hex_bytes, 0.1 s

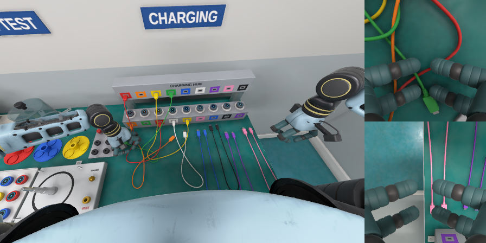R 380 411 186, 2 98 -20, -99 0 -10, 14, tips 19 -15 109, 19 15 109, -19 15 109, -19 -15 109. L -240 550 199, 18 97 -17, -78 4 -62, 9, tips 19 13 109, 19 -13 109, -19 -13 109, -19 13 109. Base. Head -6 57. Camera 1330, 0 84 54, 100 0 0

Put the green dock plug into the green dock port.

800800800800800800DF78008008008008008008008008008008008008008008007FC80B7FDEE8800800800800800800800800800800800800800800800800800
